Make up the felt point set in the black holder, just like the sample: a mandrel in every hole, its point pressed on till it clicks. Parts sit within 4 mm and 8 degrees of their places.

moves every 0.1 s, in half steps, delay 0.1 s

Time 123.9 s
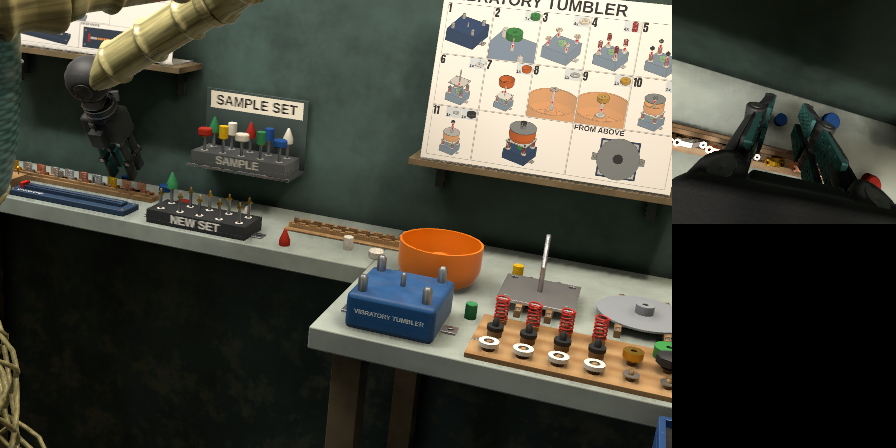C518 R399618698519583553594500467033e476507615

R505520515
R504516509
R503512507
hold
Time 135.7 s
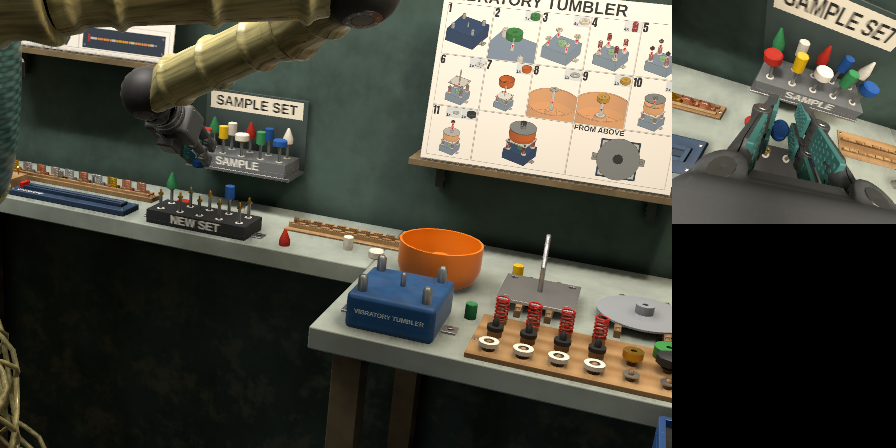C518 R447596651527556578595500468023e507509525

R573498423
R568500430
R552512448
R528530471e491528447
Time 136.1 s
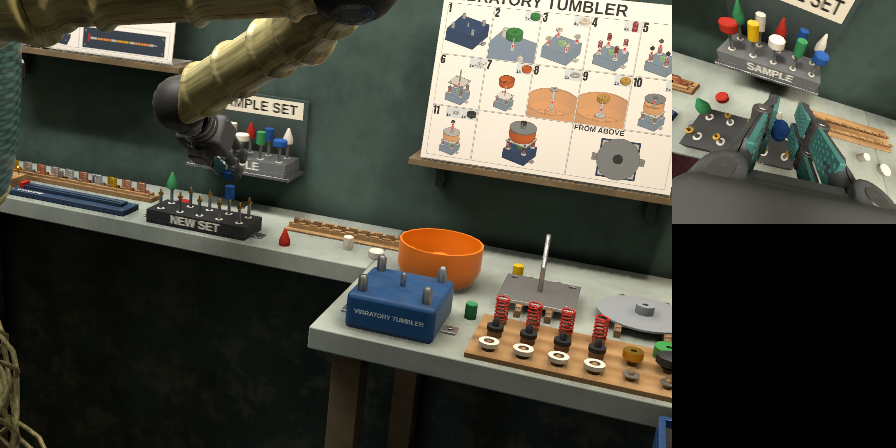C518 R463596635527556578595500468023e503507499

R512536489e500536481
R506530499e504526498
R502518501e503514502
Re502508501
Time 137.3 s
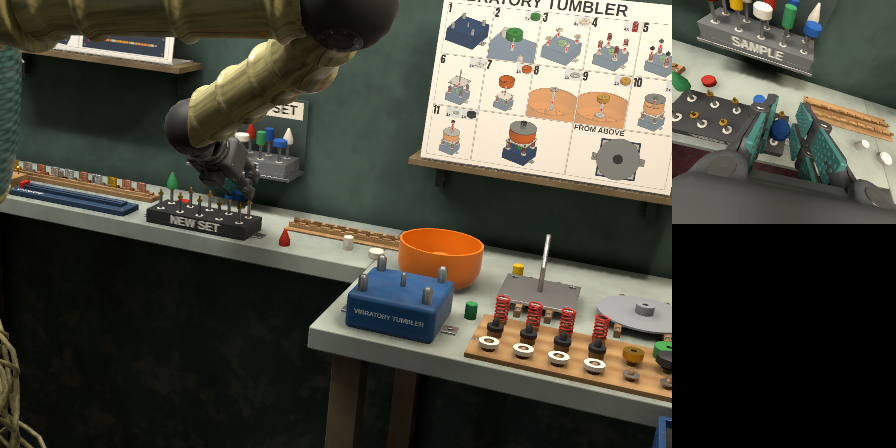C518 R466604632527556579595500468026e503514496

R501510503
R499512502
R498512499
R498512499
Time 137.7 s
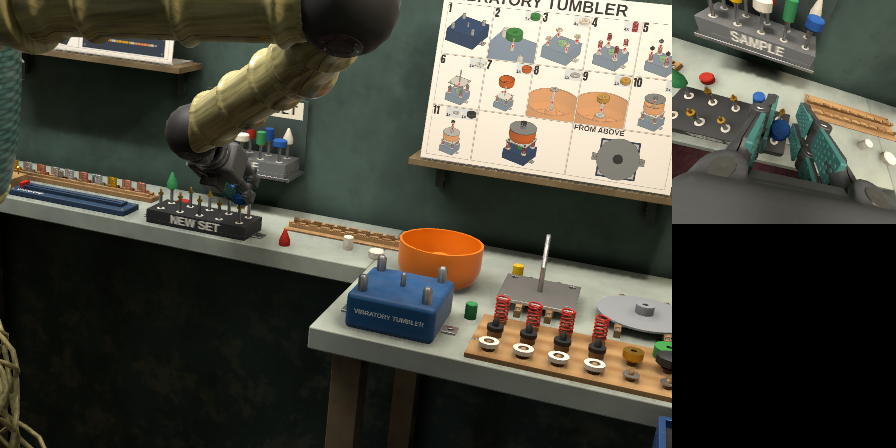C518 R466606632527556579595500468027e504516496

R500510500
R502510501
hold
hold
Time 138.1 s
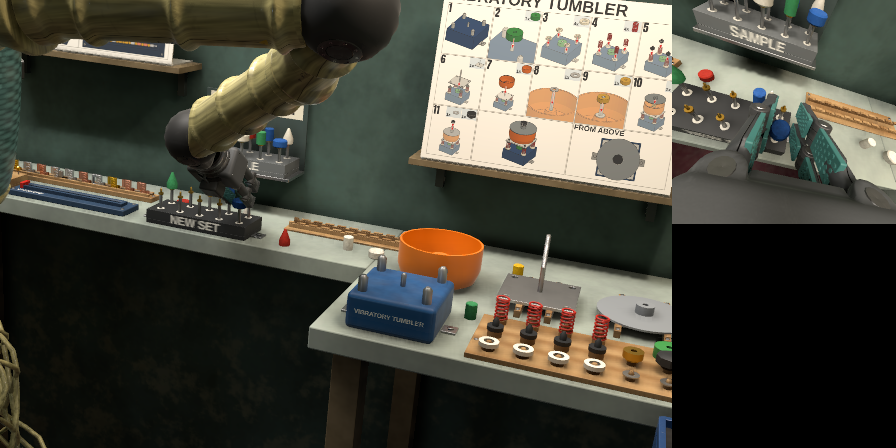C518 R466608632527555579595500468027e504517496

R499500502
hold
hold
hold
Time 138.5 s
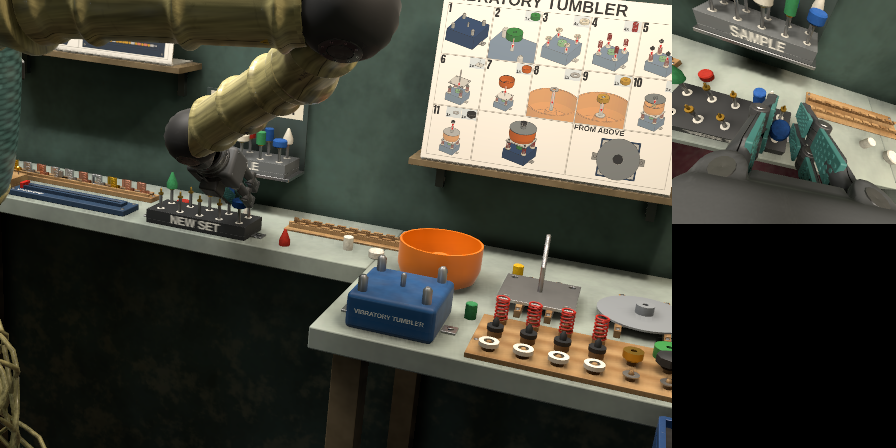C518 R466608632527556579595500468027e504517497

R502500501500500500510
R502500501500500500505
hold
hold
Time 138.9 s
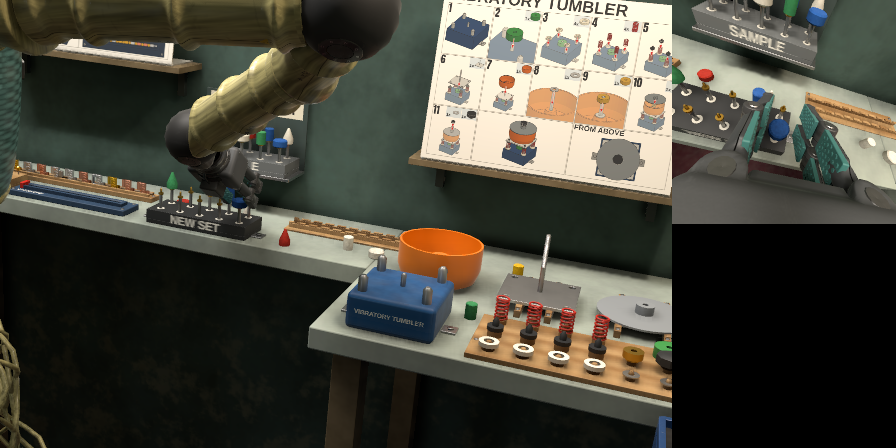C518 R466608632527556579595500468032e504517497

hold
R499490502
R499478502
R499468502
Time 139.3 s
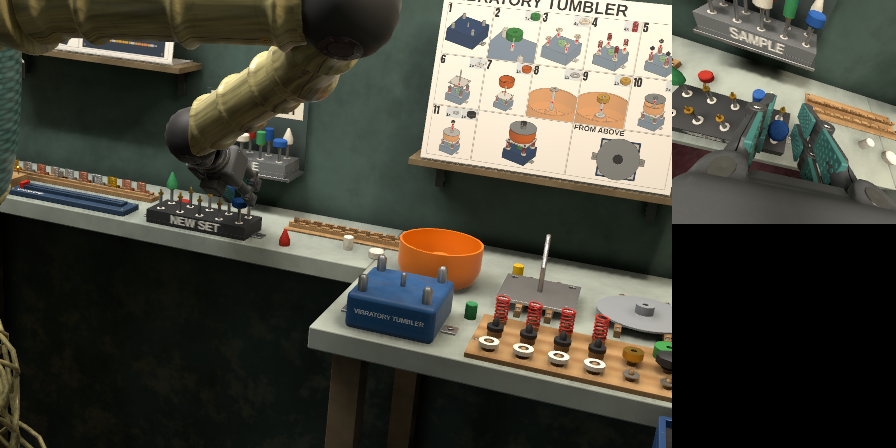C518 R466605632527556579595500468032e504514497

R497462501
R500464512493500503500
R501474524485500505503e501428550
R502484542476500508500e501406588
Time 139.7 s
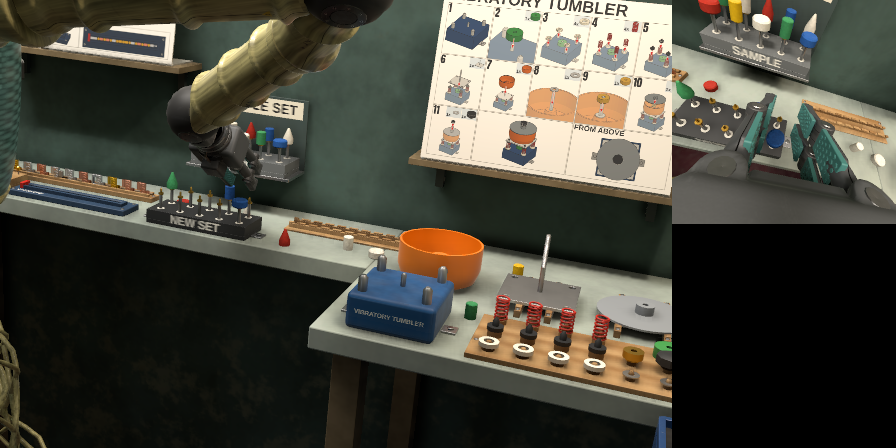C518 R466598635526560576595500468033e503503501

R503490552469500511500
R504492557465500511500
R504496557464500512500e462368642
R503508554465500511500e456392640
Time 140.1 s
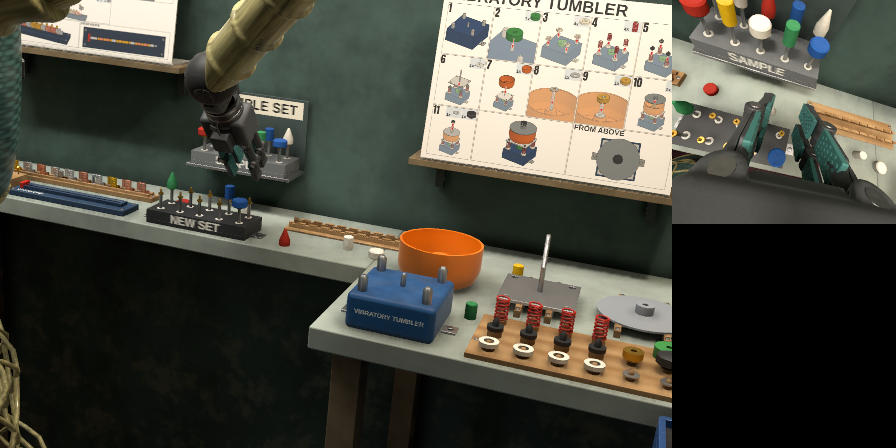C518 R467597646520578559595500468035e499477528

R502528546466500512500e450410646
R503546537469500511500e446430648
R503558533470500510500e447454644
R501556524476500508500e456476619
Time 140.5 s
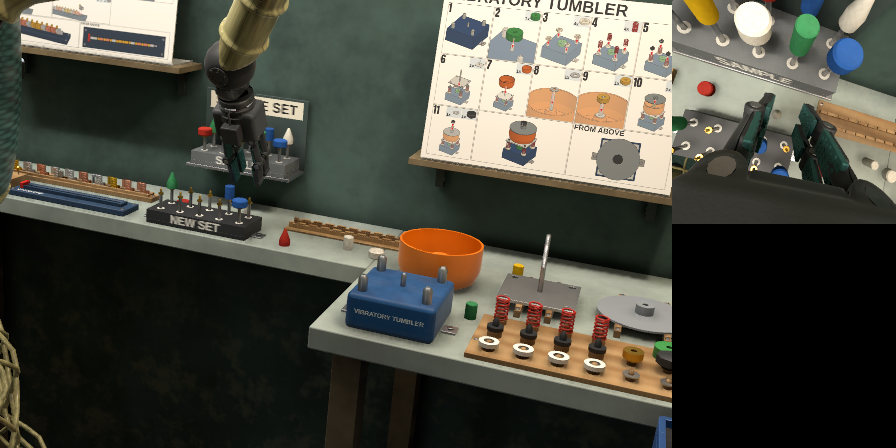C518 R467606655513591539595500468035e488463559

R502542515485502505500e471494579
R502528508492502502500
R501520506
R500514504
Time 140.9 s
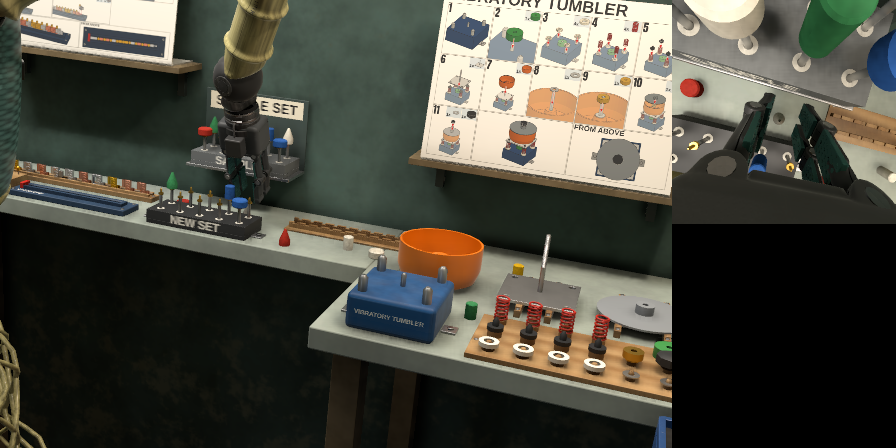C518 R468614658511594532594500467035e484463571

hold
hold
hold
hold
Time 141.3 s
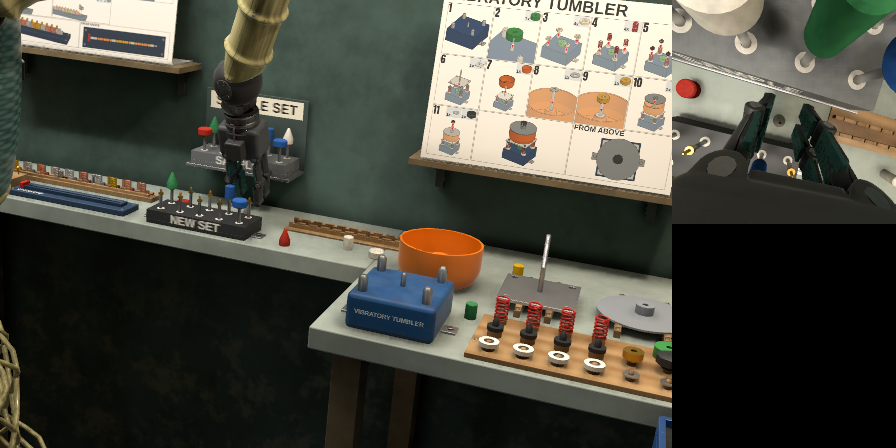C518 R468615658511594532594500467035e485464571

hold
R499514502
R500526504
R501532506
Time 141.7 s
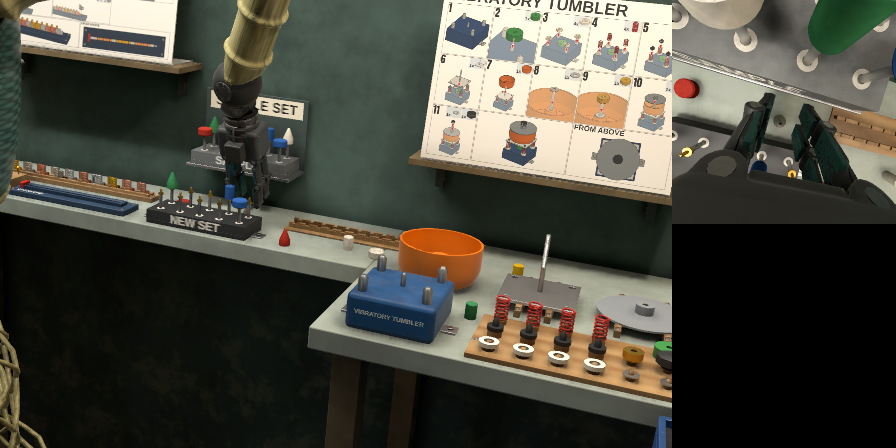C518 R468617658511594532594500467035e486467572

R504530509
R502524508e512528507
R501516506e510520504
Re506512502
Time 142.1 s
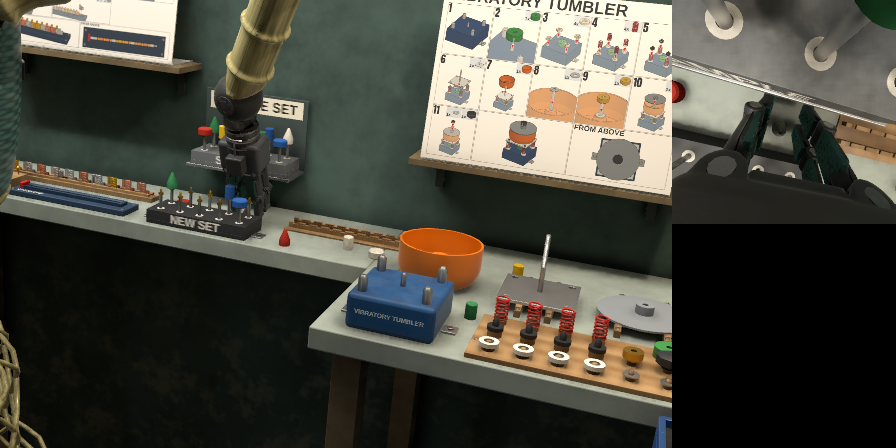C518 R468623660511594532594500467035e488472574

hold
hold
R499500502500500500465
hold
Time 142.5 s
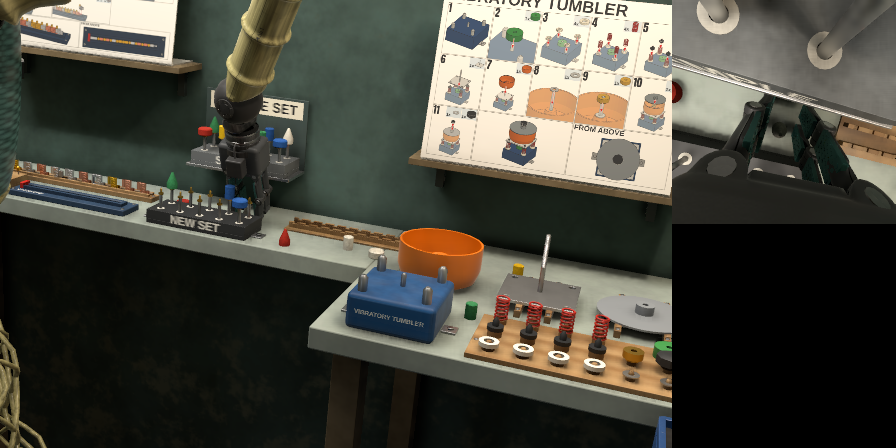C518 R468623660511594532594500467030e488473574

R500500500
hold
R498496499
R497480493
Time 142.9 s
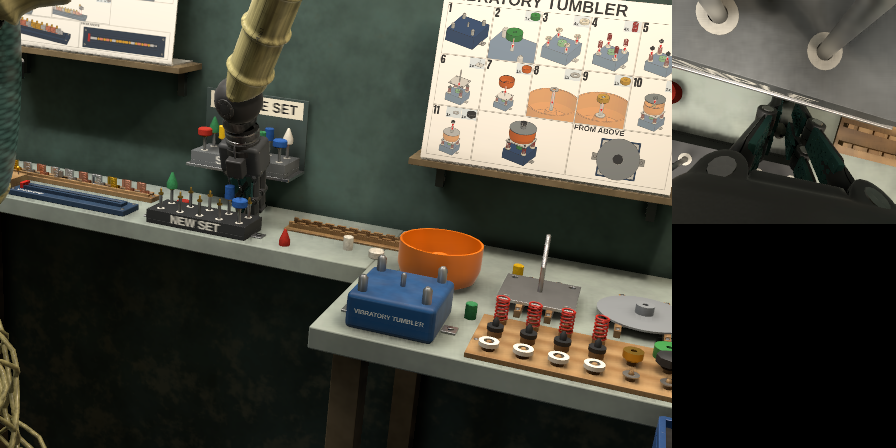C518 R468623660511594532594500467015e488472574

R496462488
R494446484e479448477
R493436481e474438474
R495424485e460424477
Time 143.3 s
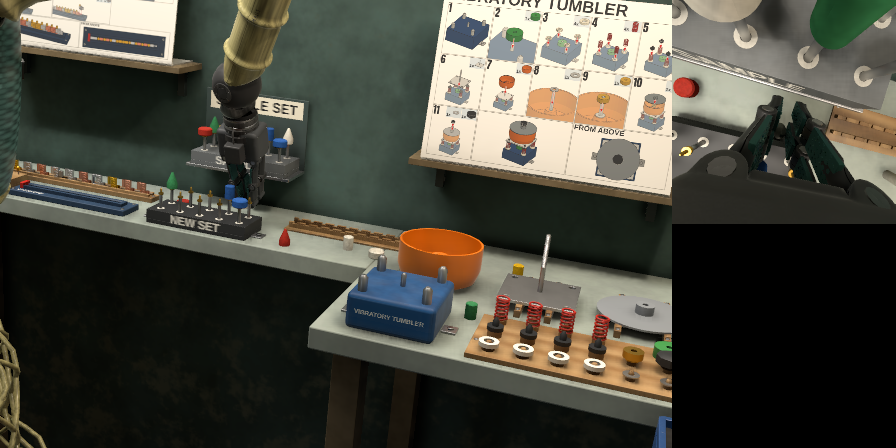C518 R467612657512594533594500467015e484462569

R500416486e449412475
R511434464e463430458
R519462444e485458441
R519502451e511498457
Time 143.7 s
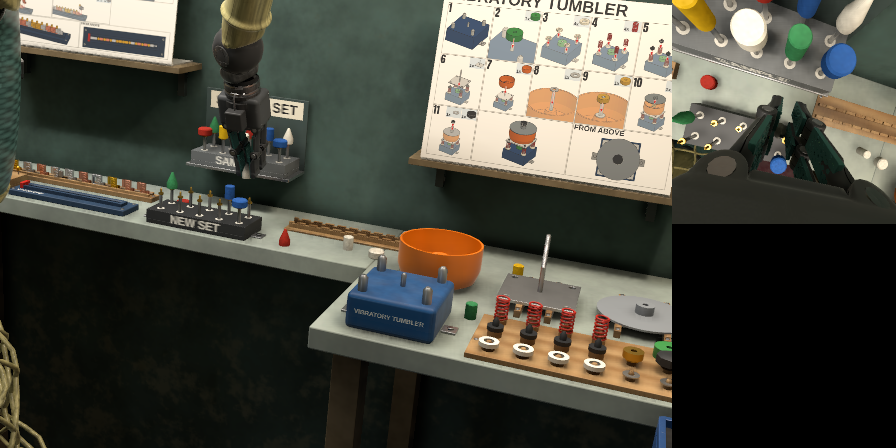C518 R469598649512594532594500467015e478448560

R512530474
R502534494
R499524502
R497510501
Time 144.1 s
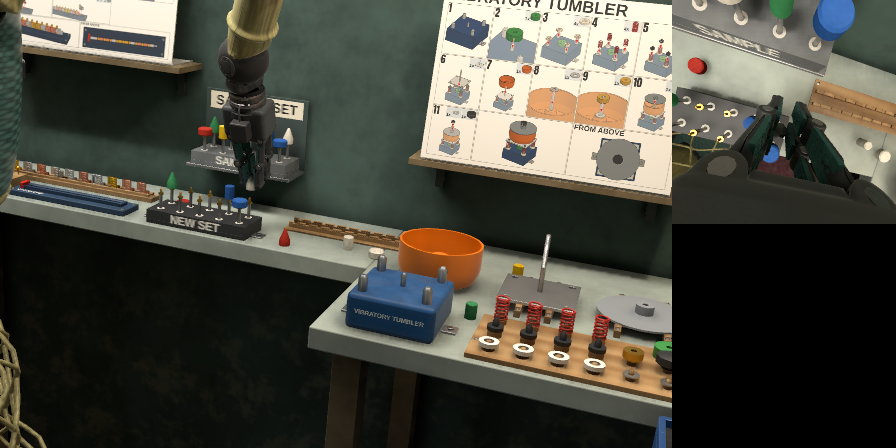C518 R470604646511594532594500467016e482453559

hold
R500500500
hold
hold
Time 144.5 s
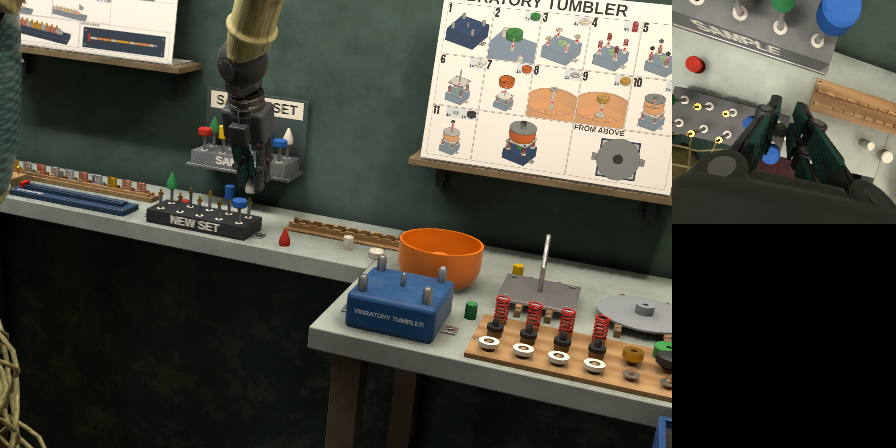C518 R470605646511594532594500467018e482453559

hold
hold
R500502500
R498506499
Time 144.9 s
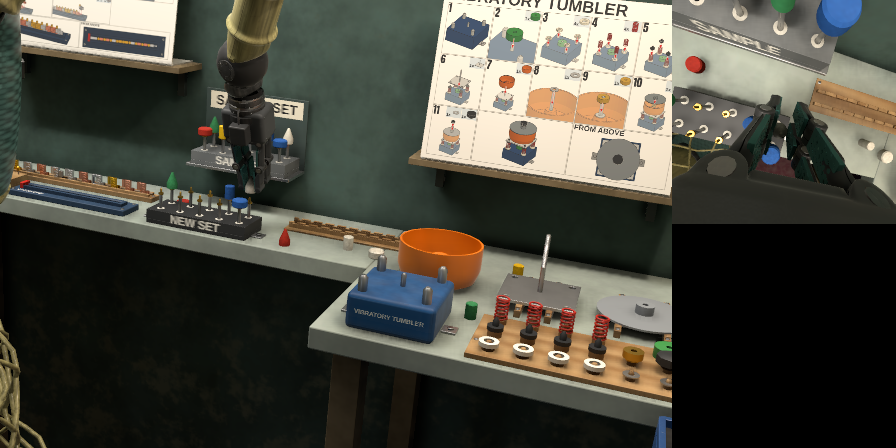C518 R470605646511594532594500467019e482453559

R498510499
R500510500
R500510500
R497510501
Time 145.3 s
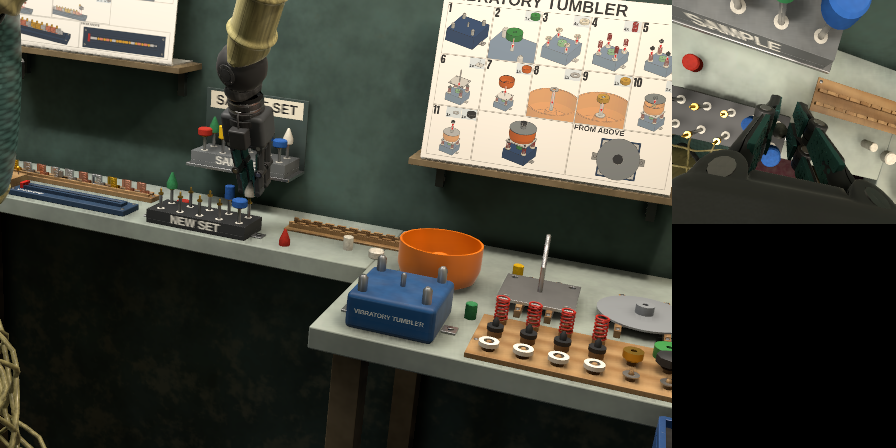C518 R470607646511594532594500467019e484456559

R497510501
R500510500
R500510500
R500510500
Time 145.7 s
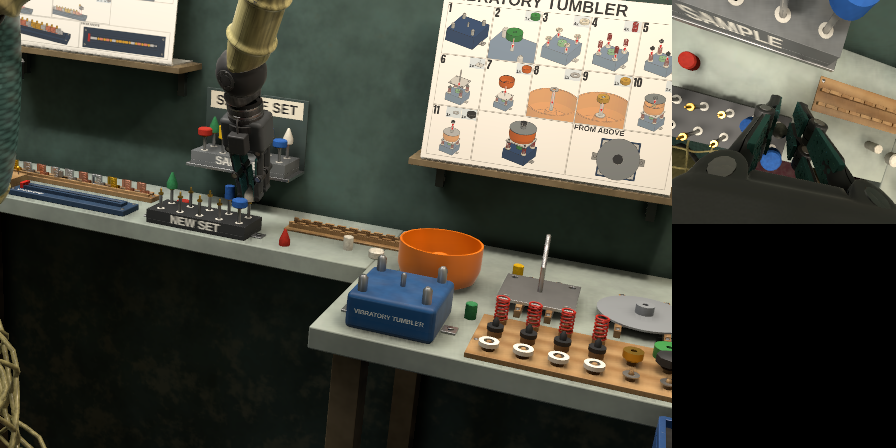C518 R470609646511594532594500467019e485458559

R500508500
hold
hold
R500500500
hold
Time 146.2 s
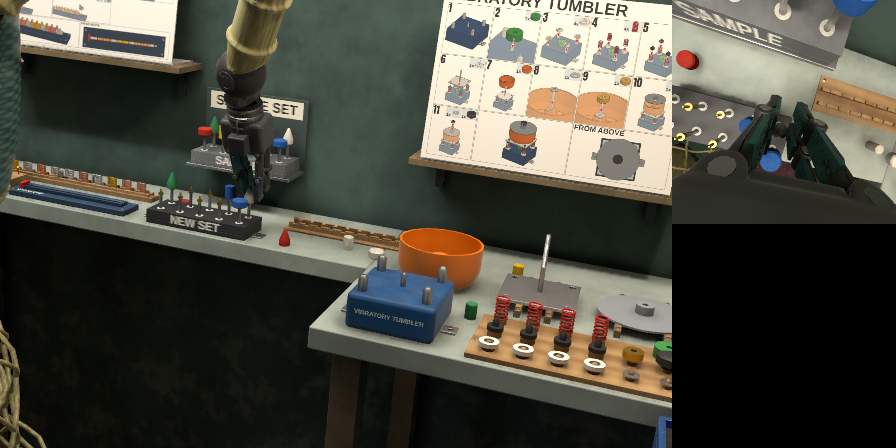C518 R470609646511594532594500467019e485458559

hold
hold
R500500500500500500510
R500500500500500500505
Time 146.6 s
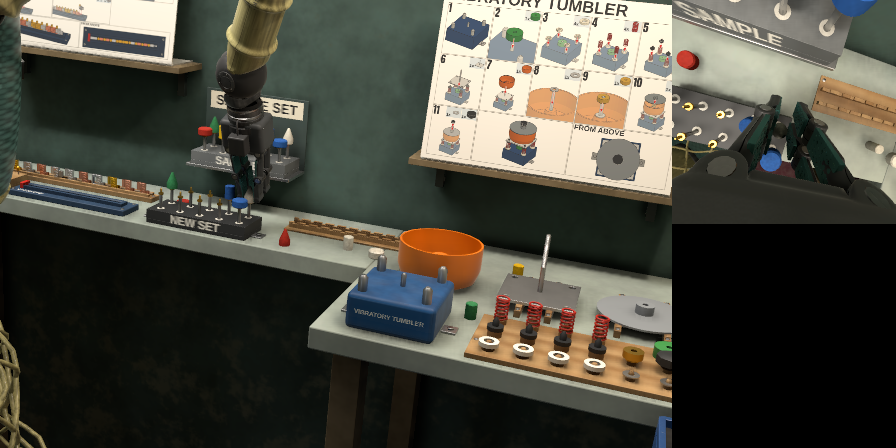C518 R470609645511594532594500467022e485458559

hold
R499500502
R499496502
R499484502
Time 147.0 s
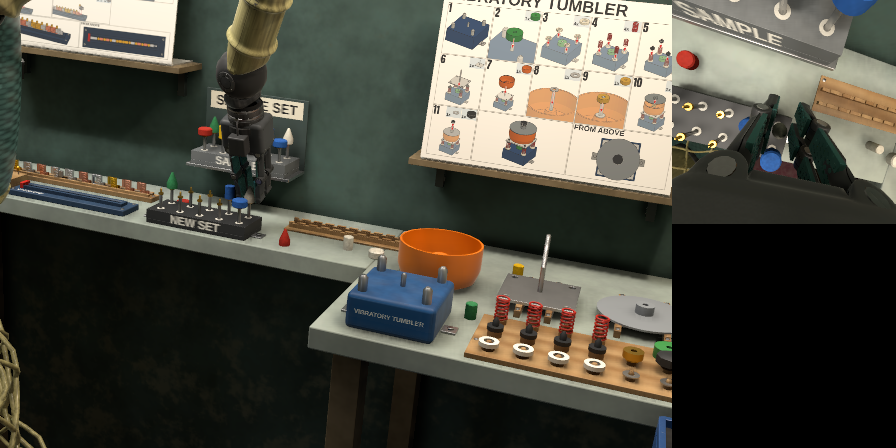C518 R470609646511594532594500467024e485458559

R500472500
R500462500
R499456502e470456495
R496454502
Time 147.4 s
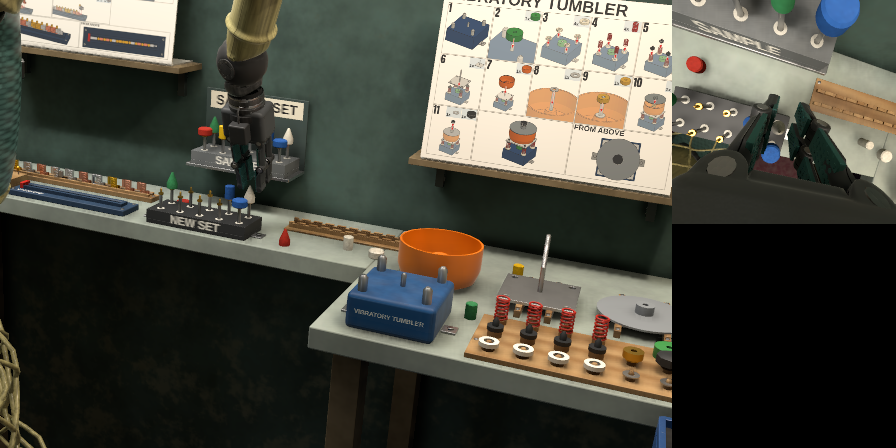C518 R470601646512594532594500467024e480450559

R488456504502500501518
R465458511503500499500
R439464518
R415478522501500498500
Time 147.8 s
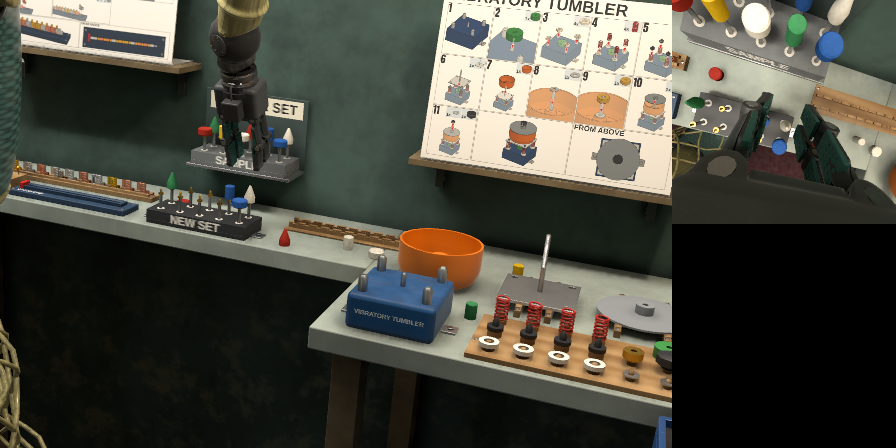C518 R463593648512593534594500467042e474442559

R401490525e495506530
R398496526503500499500e501514536
R404506529e501522550
R412526539503498499500e507540571
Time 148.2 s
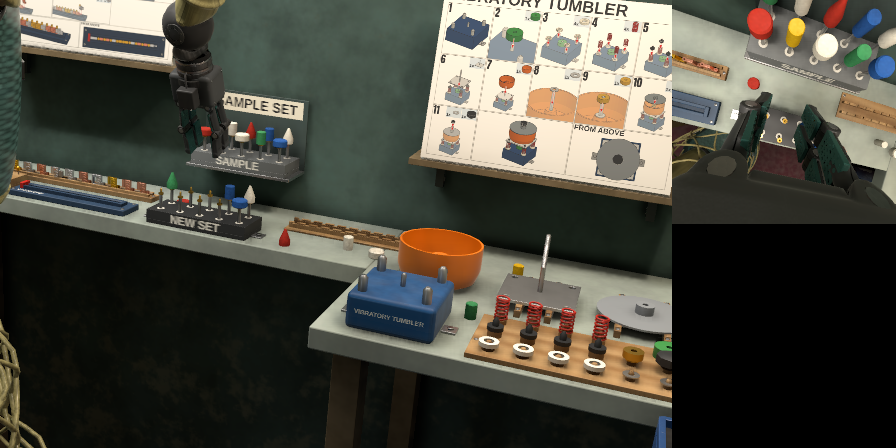C518 R442592653513593535594499467042e472445568

R435548551e515562581
R469570556502500501500
R496582552
R507580545503500499500
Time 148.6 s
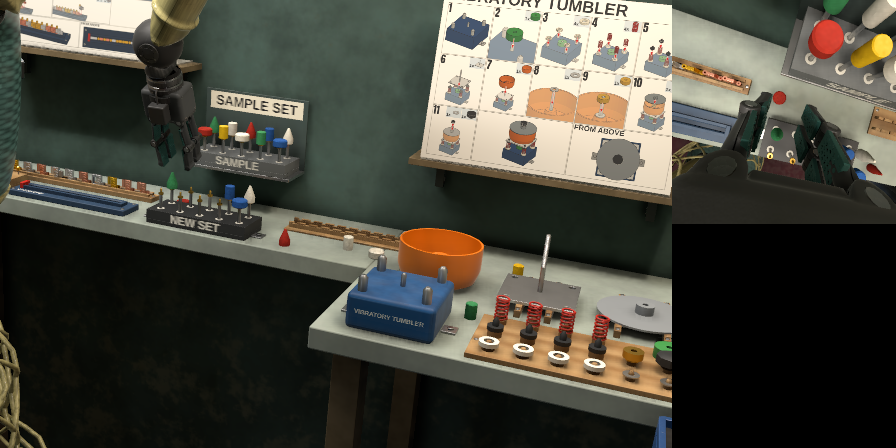C518 R433605664513593535594500467042e476459585

R510566537
R507546526e522554521
R506530516e518538509
R506522509e510526506
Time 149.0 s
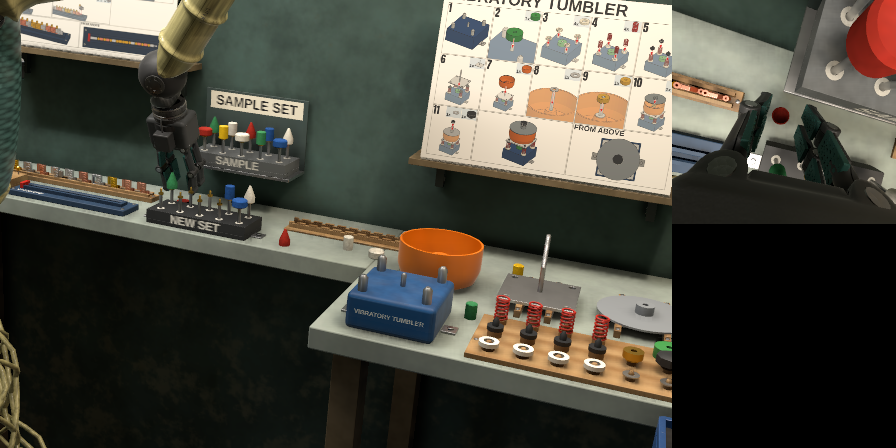C518 R434616671513592536594500467042e479471592

R504516505e507516504
Re503508502
hold
hold
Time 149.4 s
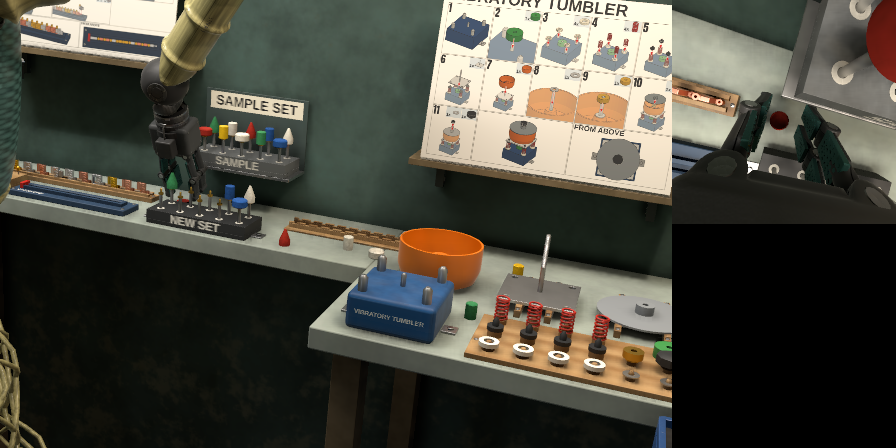C518 R435618671513592536594499467042e480473593

hold
hold
R500512507
R500524512
R500524512
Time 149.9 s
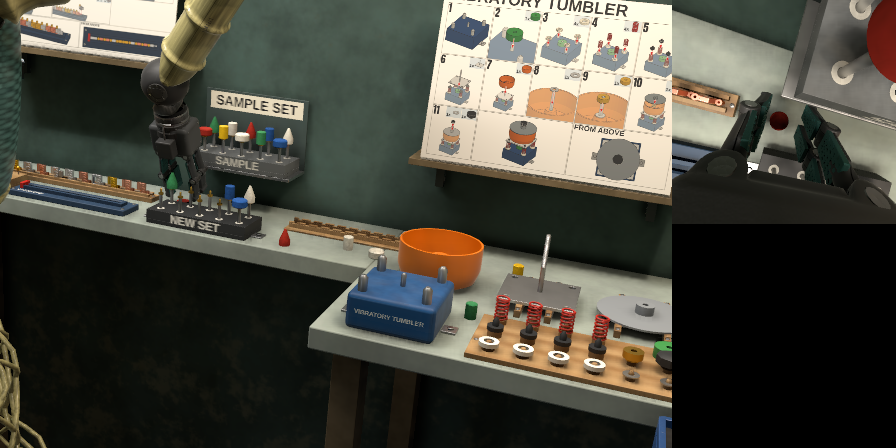C518 R435620672513592536594500467042e480476594

R502516508
R501508503
hold
hold
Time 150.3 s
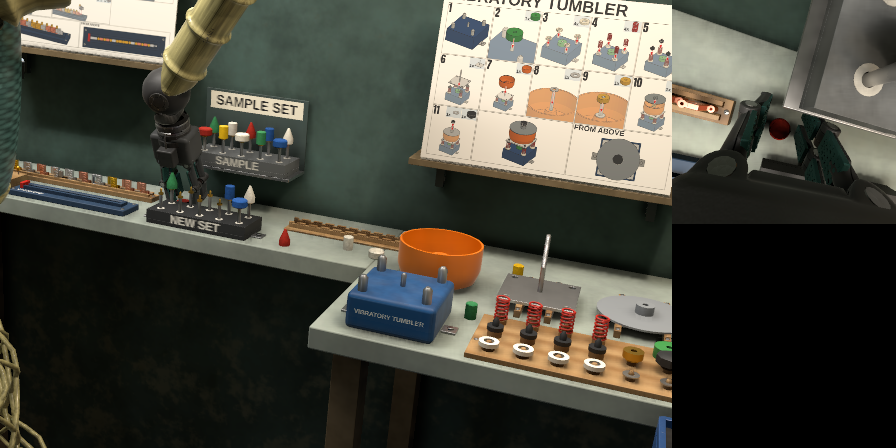C518 R435623673513592536594500467042e480478595

R499500502502500501460
R499500502502500501460
R500500500500500500460
R500500500500500500472
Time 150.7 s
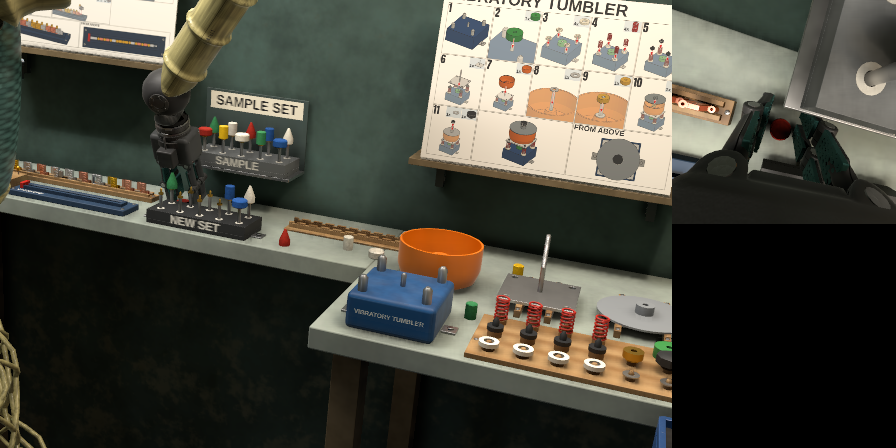C518 R435623674513592537594500467026e480478595

R500496500
R497482493
R494468487
R493454481
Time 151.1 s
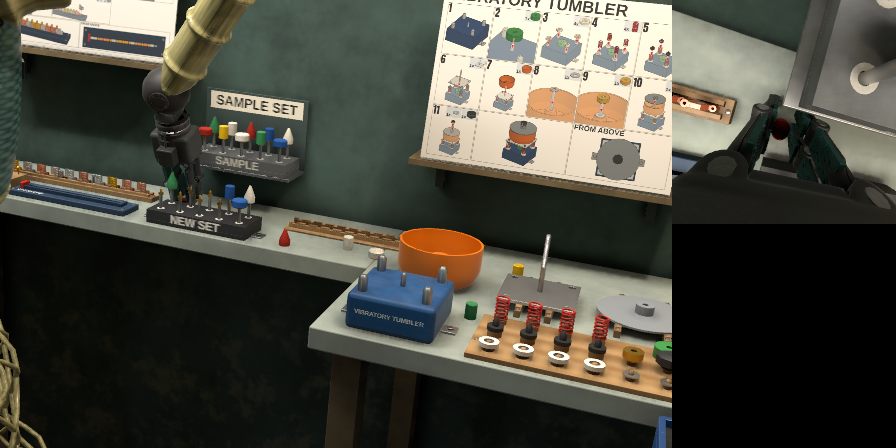C518 R435621673513592537594500467023e480475593

R492444479
R494442480e483442470
R495442482e482444469
R496440483e476440471
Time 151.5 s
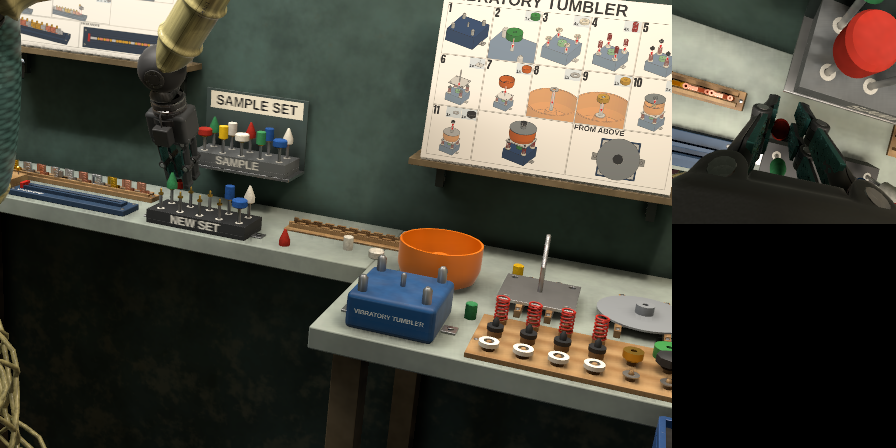C518 R433609668513592537594500467023e477463587

R495440482e477440469
R492452471e485452464
R490466460e493466462
R489482450e506484461
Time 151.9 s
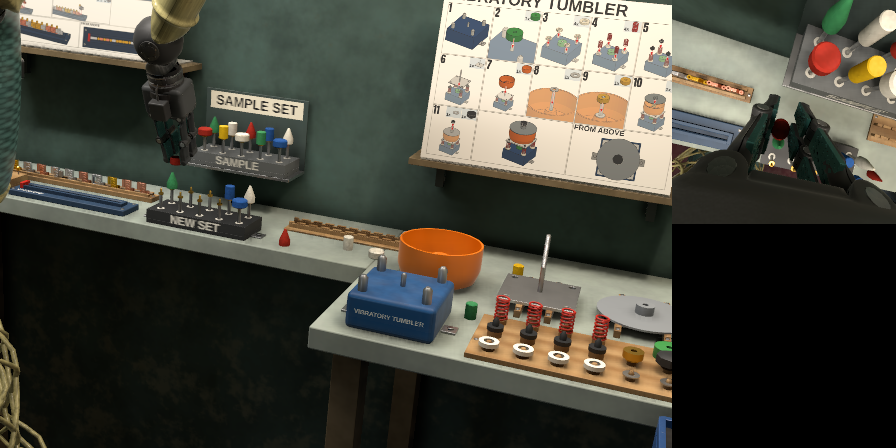C518 R432598663513592537594500467023e473452579

R488496445e514498466
R486510444e522512473
R486518451e523520482
R492528469e524532496
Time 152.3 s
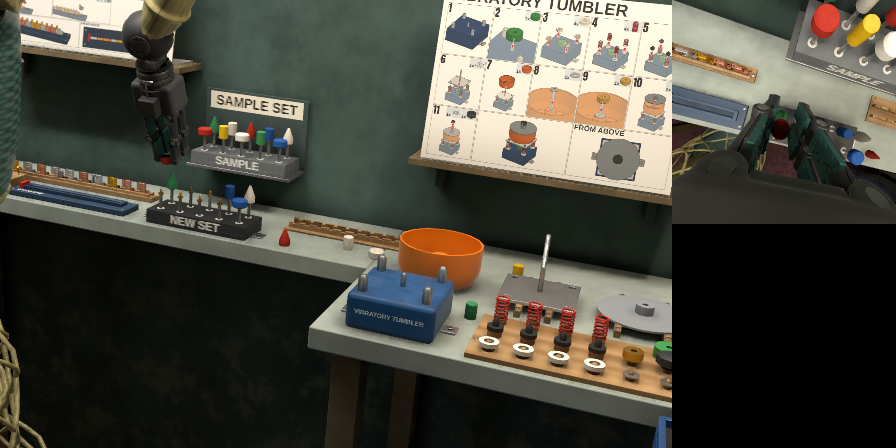C518 R429597651513592537594500467023e478454573

R496536488e522538509
R498532499e516534515
R499522502e511524512
R500510500e506512506
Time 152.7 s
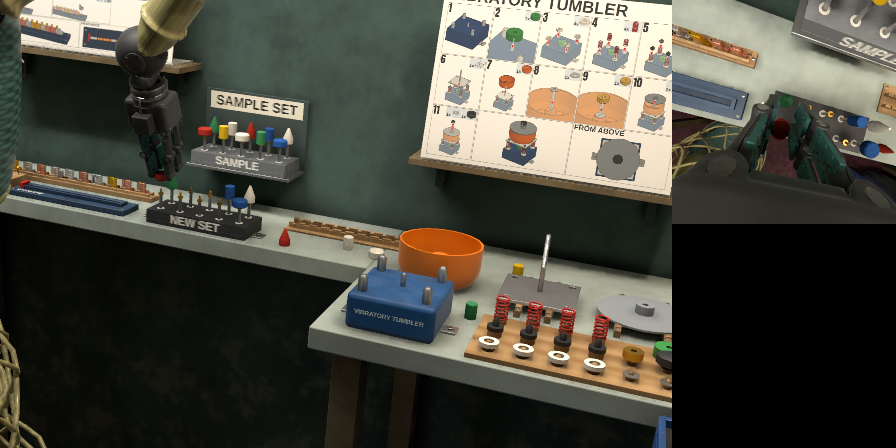C518 R429604648513592537594500467023e482461575

Re502504501
hold
hold
hold
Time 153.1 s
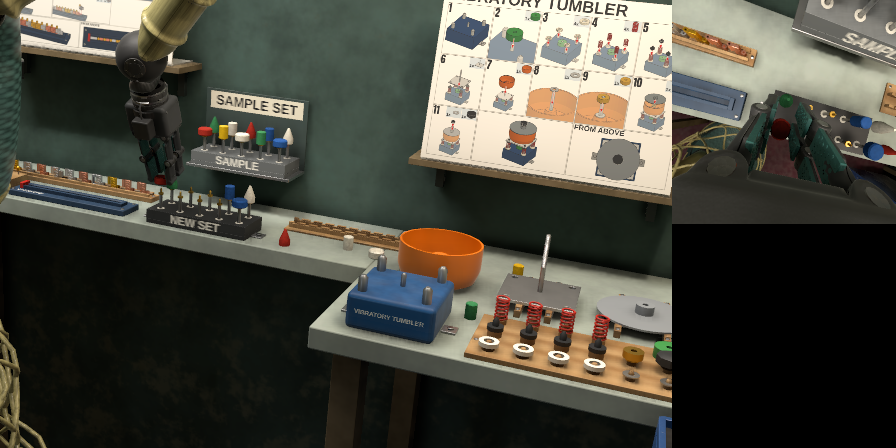C518 R429605648513592537594500467026e482462575

R498502499
R498506499
R500508500
R500510500
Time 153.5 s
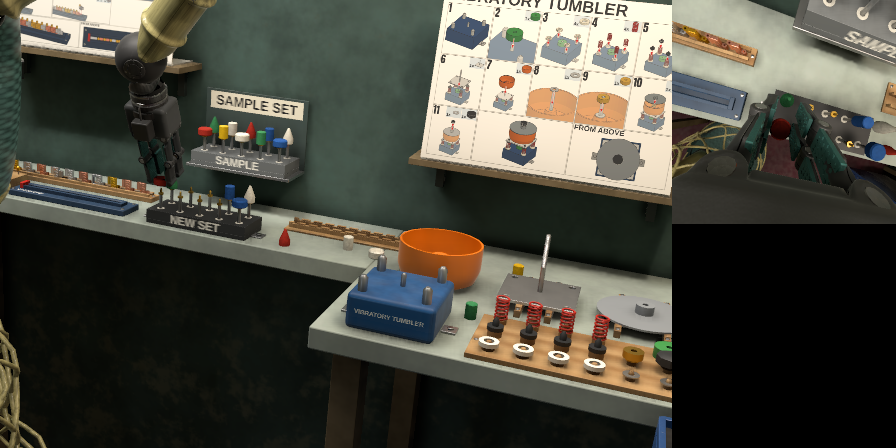C518 R429606648513592537594500467027e482463576

R500510500
R500510500
R500508500
R500508500
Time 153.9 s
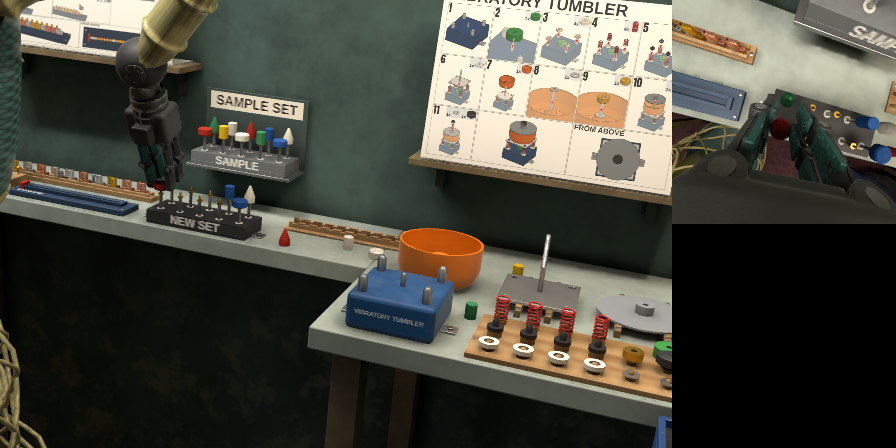C518 R429608648513592537594500467027e483465577

R500510500
R500510500
R500508500
R500506500
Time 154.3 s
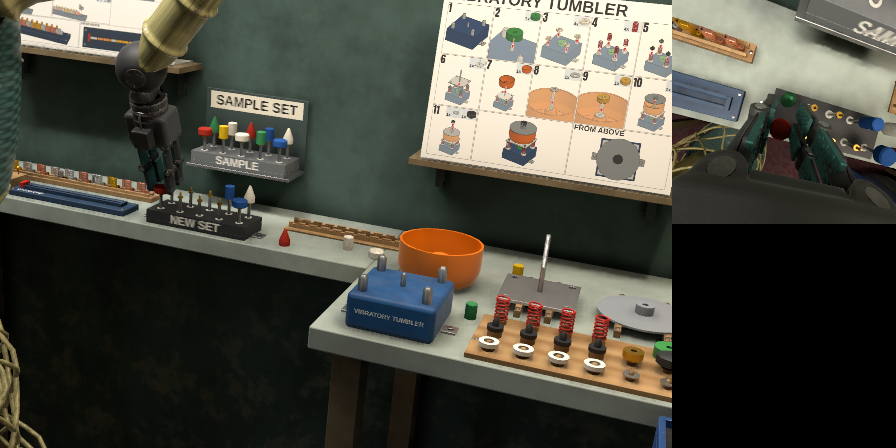C518 R429609648513592537594500467027e484466577

hold
hold
R500500500
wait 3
R500500500500500500510
R500500500500500500505
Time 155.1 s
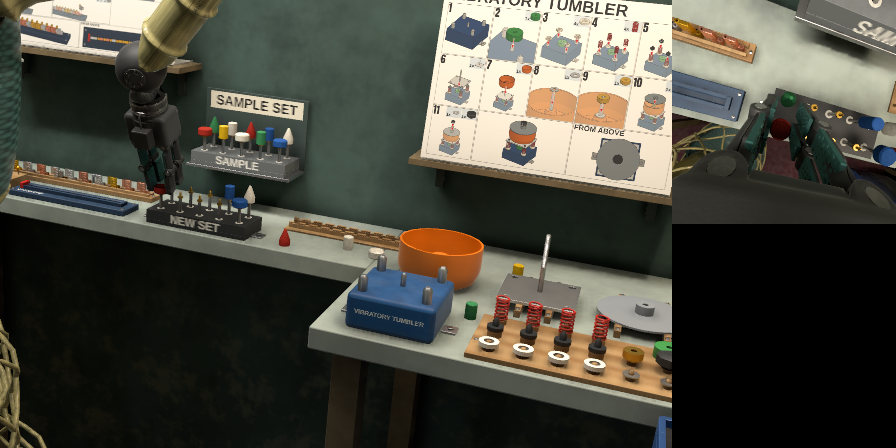C518 R429609648513592537594500467029e484466577

hold
hold
R499496502
R499484502
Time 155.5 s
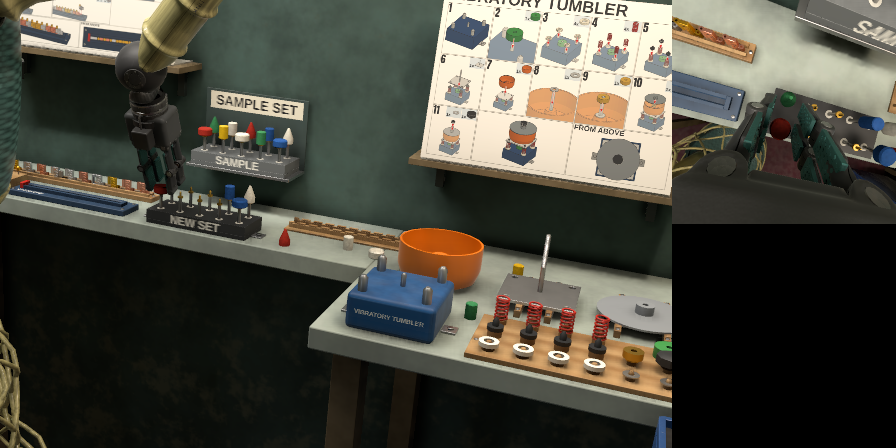C518 R429609648513592537594500467032e484466577

R500470500
R500460500
R504458498
R518462495e484456469
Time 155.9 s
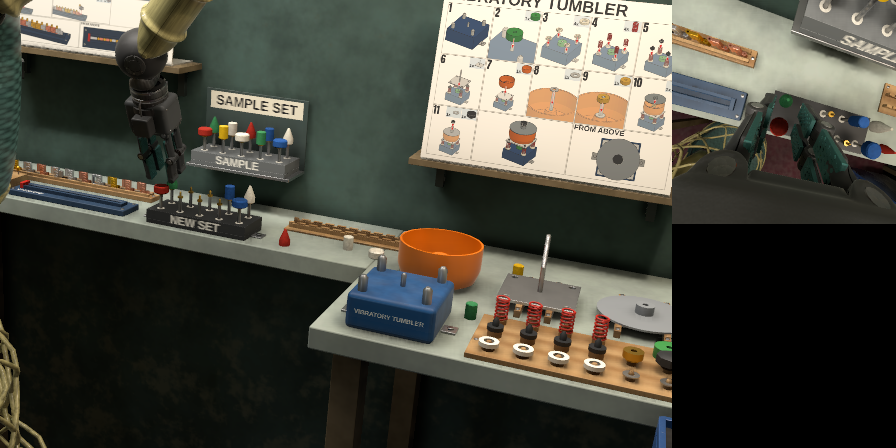C518 R429601648513592537594500467032e479457574

R540468490e488458455
R567478483497502501500e493464444
R590482477e495464433
R597484474499502502500
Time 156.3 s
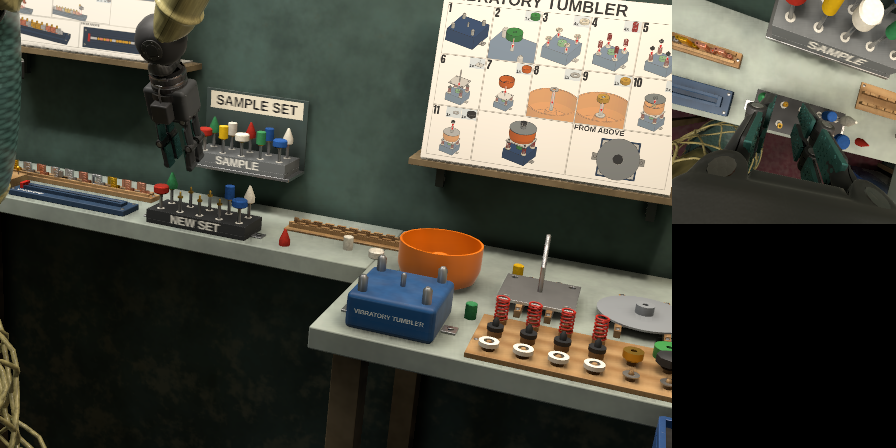C518 R442596645513592536594500466032e478449562

R603486473
R603492473498502499500e485470457
R604496474498502499500e483472470
R605498472498502499500e479472484
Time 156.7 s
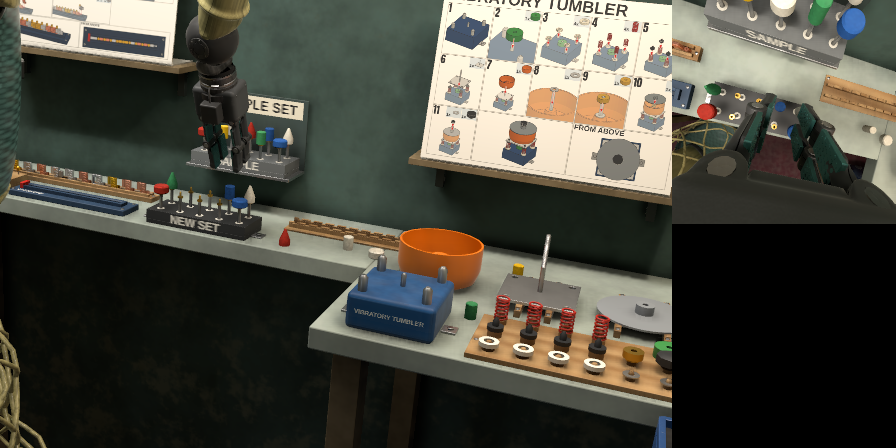C518 R465594639513593536594501465032e475442552

R605498472498502499500e470468502
R604500471e458464533
R593500476498502499500e440460569
R572498484e430464591
